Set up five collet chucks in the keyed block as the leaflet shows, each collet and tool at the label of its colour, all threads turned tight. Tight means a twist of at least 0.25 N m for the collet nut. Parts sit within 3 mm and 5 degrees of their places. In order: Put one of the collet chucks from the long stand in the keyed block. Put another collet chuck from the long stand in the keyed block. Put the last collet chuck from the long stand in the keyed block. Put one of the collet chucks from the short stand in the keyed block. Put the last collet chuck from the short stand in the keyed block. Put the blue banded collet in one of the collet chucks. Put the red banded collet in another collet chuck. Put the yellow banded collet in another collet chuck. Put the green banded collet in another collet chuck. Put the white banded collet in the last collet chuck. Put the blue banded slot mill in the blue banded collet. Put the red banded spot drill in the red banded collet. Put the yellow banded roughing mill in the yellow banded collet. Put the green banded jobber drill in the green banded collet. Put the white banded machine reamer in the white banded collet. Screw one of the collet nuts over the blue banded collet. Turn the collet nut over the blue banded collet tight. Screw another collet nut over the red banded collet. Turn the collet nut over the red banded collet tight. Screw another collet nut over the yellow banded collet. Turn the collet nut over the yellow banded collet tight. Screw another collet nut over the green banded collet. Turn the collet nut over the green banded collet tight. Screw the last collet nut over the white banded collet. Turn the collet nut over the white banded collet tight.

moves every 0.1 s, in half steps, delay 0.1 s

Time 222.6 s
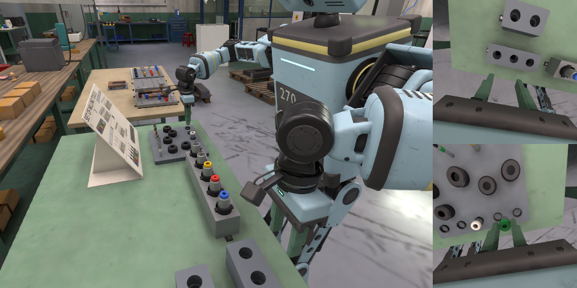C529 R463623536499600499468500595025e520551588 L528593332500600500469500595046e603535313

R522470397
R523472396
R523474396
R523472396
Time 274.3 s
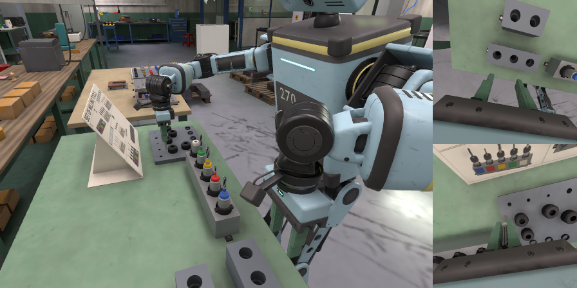C529 R449616473499600499467501594012e484561544 L528593332500600500469500595046e603535313

R573440467e495474499
R573440467
R574442469
R574448469
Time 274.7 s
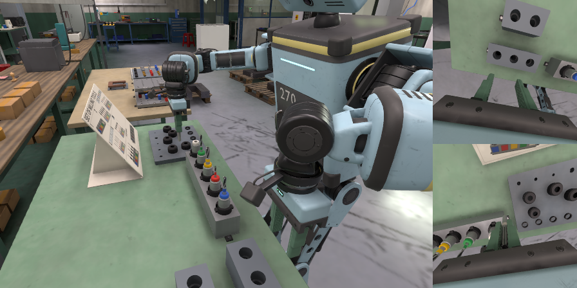C529 R466603467498600499467500594012e483556544 L528593332500600500469500595046e603535313

R568458470
R552480477
R532496484
R517502493
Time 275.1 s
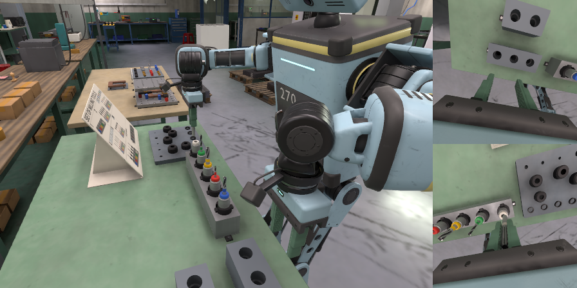C529 R479596461499600499467500594012e482554539 L528593332500600500469500595046e603535313

hold
hold
hold
R499514498
R499528498
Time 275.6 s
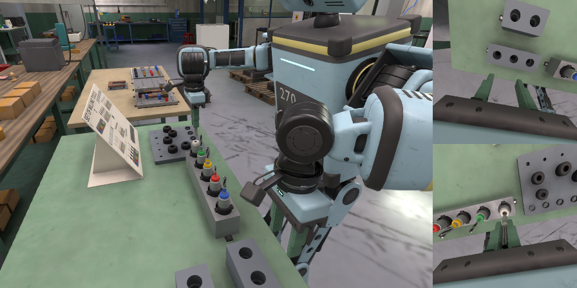C529 R480596461499600499467500594012e481554538 L528593332500600500469500595046e603535313

R499530498
R498528501
R500534500
R500540500
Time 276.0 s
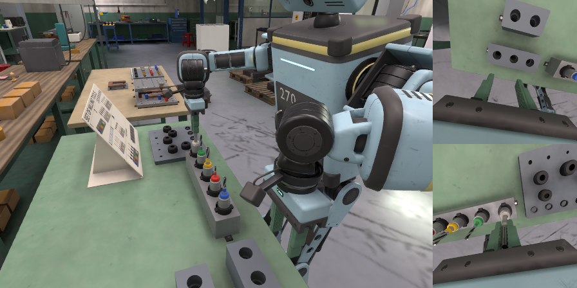C529 R480602461499600499467500594012e482557538 L528593332500600500469500595046e603535313

R500534500
R500524500
R500512500
hold
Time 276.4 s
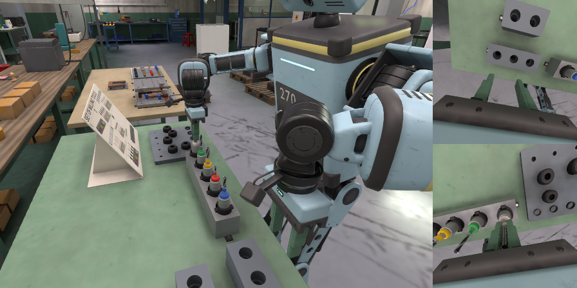C529 R480610461499600499467501594012e482561539 L528593332500600500469500595046e603535313

hold
hold
R500500500
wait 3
R500500500500500500515
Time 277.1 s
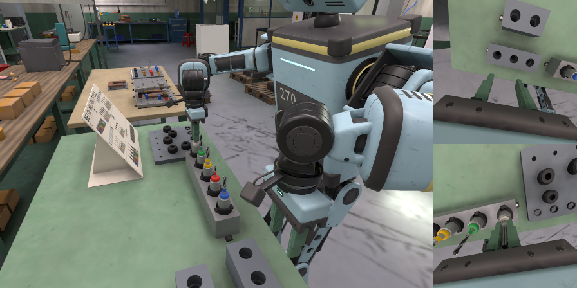C529 R480610460499600499467501594012e482561539 L528593332500600500469500595046e603535313

hold
hold
hold
R500494500
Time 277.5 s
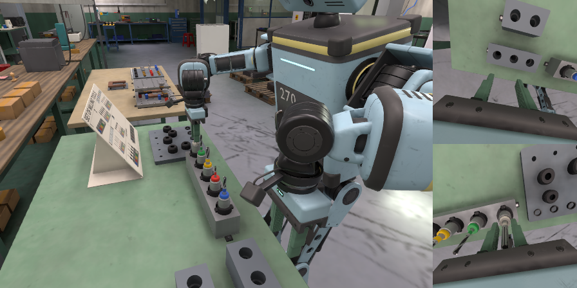C529 R480610461499600499467501594027e483561539 L528593332500600500469500595046e603535313

R500482500
R499462498
R499438498499502498500
R496426505499506498530
